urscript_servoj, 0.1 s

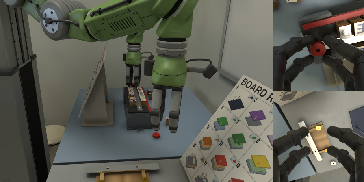R joints 39 -26 77 55 129 135 -160, 377 -442 192, 0 0 -100, -34 -94 0, 28, tips 18 -22 147, 18 21 147, -18 22 147, -18 -22 147. L joints -17 -53 86 54 34 -105 124, 359 113 93, 0 -1 -100, -28 -96 1, 13, tips 19 14 147, 18 -14 147, -18 -14 146, -18 14 147. Torso joints 814. Base. Camera 259 -884 434, 11 93 -36, 99 -11 2
servoj([0.6866, -0.4520, 1.3485, 0.9609, 2.2584, 2.3566, -2.7874]) # right
rq_move(199) # right
set_thumb([0.018, -0.022, 0.147]) # right
set_index([0.018, 0.021, 0.147]) # right
set_middle([-0.018, 0.022, 0.147]) # right
set_ring([-0.018, -0.022, 0.147]) # right
servoj([-0.2882, -0.9229, 1.4934, 0.9466, 0.5854, -1.8333, 2.1565]) # left
rq_move(229) # left
set_thumb([0.019, 0.014, 0.147]) # left
set_index([0.018, -0.014, 0.147]) # left
set_middle([-0.018, -0.014, 0.146]) # left
set_ring([-0.018, 0.014, 0.147]) # left
set_torso([0.814])
set_base([0.000, 0.000, 0.0000])

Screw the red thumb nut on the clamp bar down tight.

servoj([0.6866, -0.4512, 1.3473, 0.9607, 2.2590, 2.3564, -2.7869]) # right
set_thumb([0.018, -0.022, 0.146]) # right
set_index([0.018, 0.022, 0.147]) # right
set_ring([-0.018, -0.022, 0.146]) # right
servoj([-0.2973, -0.9227, 1.5051, 0.9267, 0.5714, -1.8240, 2.2834]) # left
rq_move(228) # left
